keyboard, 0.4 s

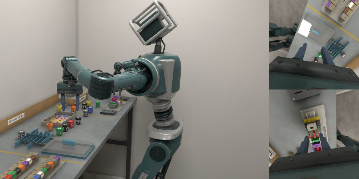R -111 492 1951, -1 100 -1, 98 0 -20, 36. L -281 378 1190, 1 100 -1, -100 1 -8, 50. Base. Camera 1457, 1 23 97, 100 -4 0

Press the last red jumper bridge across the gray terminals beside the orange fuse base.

R> a21 r73 w5
